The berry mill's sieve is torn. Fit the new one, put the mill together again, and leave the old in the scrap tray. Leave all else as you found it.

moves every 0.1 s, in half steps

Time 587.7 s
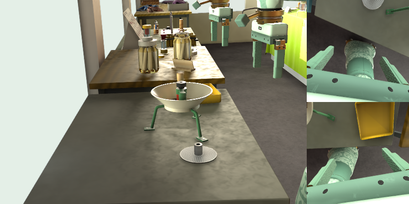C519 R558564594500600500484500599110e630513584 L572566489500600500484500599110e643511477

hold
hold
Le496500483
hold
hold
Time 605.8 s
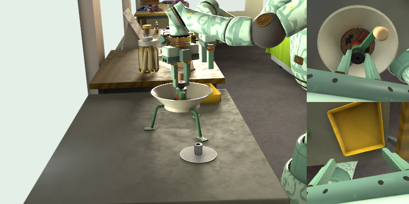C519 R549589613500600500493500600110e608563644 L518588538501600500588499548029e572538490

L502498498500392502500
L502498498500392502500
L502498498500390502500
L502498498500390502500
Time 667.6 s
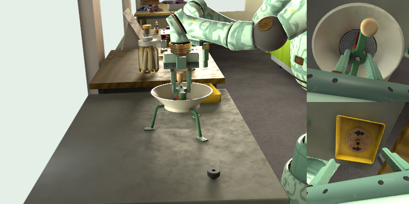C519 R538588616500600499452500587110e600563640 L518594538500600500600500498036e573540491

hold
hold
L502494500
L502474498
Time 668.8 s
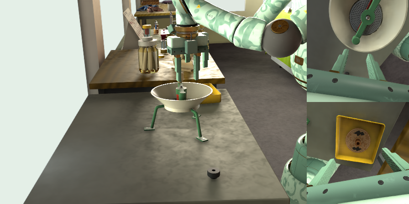C519 R538588616500600499452500587110e600563640 L522578514499600500597501525043e574540467

L522500384500472498500e534506405
L522500384500472498500e537500408
L520502384500472498500e542498415
L520502386500472500500e545494420
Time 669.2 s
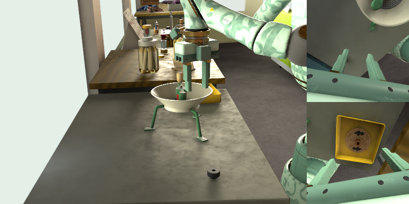C519 R538588616500600499452500587110e600563640 L526578493499600500591500542043e582541448

L521502388500470500500e547494427
L521508398498466498500e544498440
L516520409498464498500
L514542421500468500500
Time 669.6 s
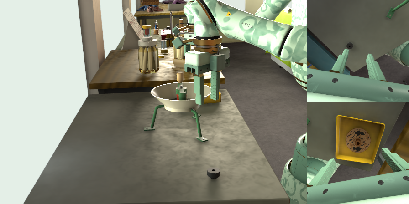C519 R538588616500600499452500587110e600563640 L530579470500600500578500562043e592541434

L512564429500472500500
L510586447500472500500
L505600468500474500500
L503604486500482500500
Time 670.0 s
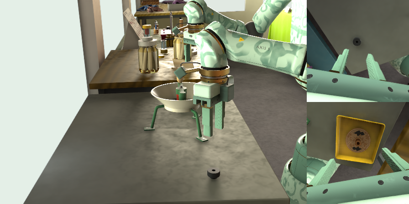C519 R538588616500600499452500587110e600563640 L532597456500600501562499579043e600548433

L501596496
L502570502
L501544504
L500520502
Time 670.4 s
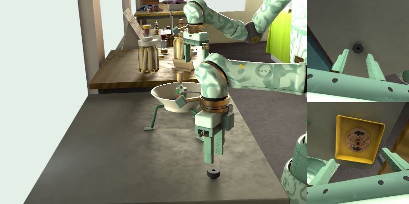C519 R538588616500600499452500587110e600563640 L533613456500600500559500581043e602553437

hold
hold
hold
L500514502
L500530502
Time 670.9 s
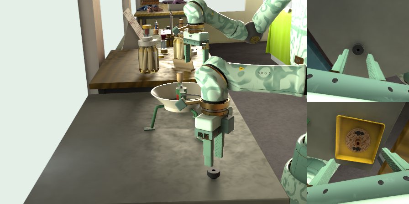C519 R538588616500600499452500587110e600563640 L532615456500600500559500581043e602554438

L500538502
L500536500
L500530500
L500524502
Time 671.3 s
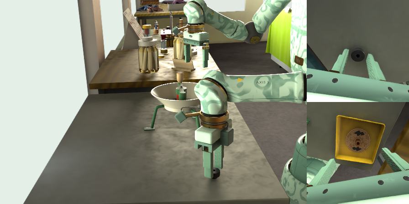C519 R538588616500600499452500587110e600563640 L532622456500600500559500581043e602556441

L500514500
hold
hold
hold
L502498500500500500460
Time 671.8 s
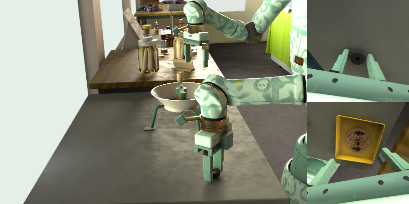C519 R538588616500600499452500587110e600563640 L532624456500600500559500581043e602556441

L500498500500500500460
L500498500500500500460
hold
L502496500
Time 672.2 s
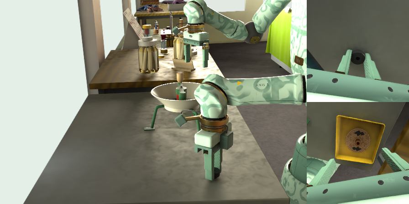C519 R538588616500600499452500587110e600563640 L532624456500600500559500581030e602556441

L502480500
L500458500
L500430500
L500408500
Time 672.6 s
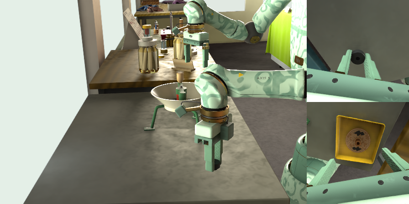C519 R538588616500600499452500587110e600563640 L532616456500600500559500581030e602554438

L502396500500498500500
L502392502500494500500e487466477
L499392512500484498500e480462481
L496396526500476498500e468456487
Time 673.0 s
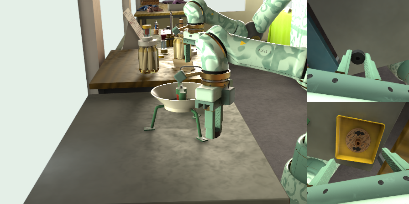C519 R538588616500600499452500587110e600563640 L532593457499600500554500584030e600547433

L494410546500474498500
L490428563500474498500
L487452575500470500500
L488472579500466500500
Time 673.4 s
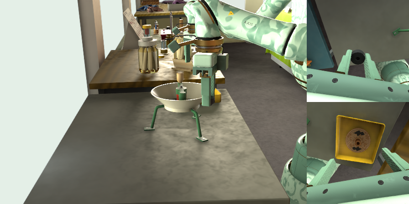C519 R538588616500600500452500587110e600563640 L530579467500600500539500592030e591538434

L486486589500466500500e455492545
L483494601502470500500e454498559
L482498609502472500500e452498567
L482498609502472500500e455494572
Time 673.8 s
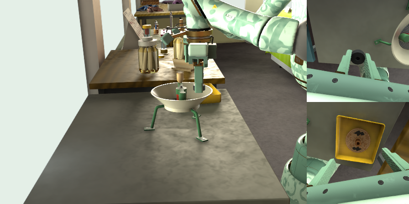C519 R538588616500600500452500587110e600563640 L526577490500600500514500599030e581537445

L484500607500472500500e458494577
L484498607500474502500e461492581
L482498609502474502500e467492585
L482498609502472502500e470488590
